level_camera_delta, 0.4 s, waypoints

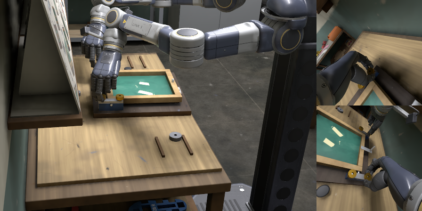R -181 649 1573, 0 100 0, -18 0 -98, 18, tips 15 29 124, 23 61 125, 6 62 125, -10 41 65, -21 40 58. L -142 648 1315, 0 100 0, 25 0 97, 18, tips 16 -28 124, 24 -61 126, 6 -62 125, -10 -41 65, -21 -39 59. Base. Camera 727, 2 46 89, 100 -5 0

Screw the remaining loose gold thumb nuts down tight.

R500498500500542500484t502519494i498490496m500489495r500500496l500500496 L500500500500543500483t502469488i498516494m499513494r500500496l501500496 B500500500
